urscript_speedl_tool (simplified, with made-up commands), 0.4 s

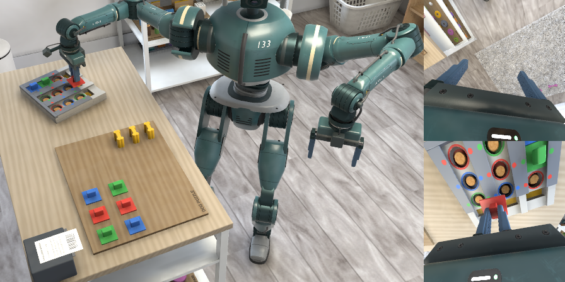R -485 1147 1600, -3 100 5, -63 -6 78, 15. L 358 1006 1041, 0 100 0, 97 0 -26, 110. Base. Camera 2092, 1 67 74, 100 -2 0

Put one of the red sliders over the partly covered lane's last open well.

right: speedl(in_tool([-0.063, 0.222, 0.031, -0.02, -0.01, -0.13]), a=5)
right: rq_move(234)
left: speedl(in_tool([0.000, 0.000, 0.000, 0.00, 0.00, 0.00]), a=5)
left: rq_move(0)
set_base([0.000, 0.000, 0.000])
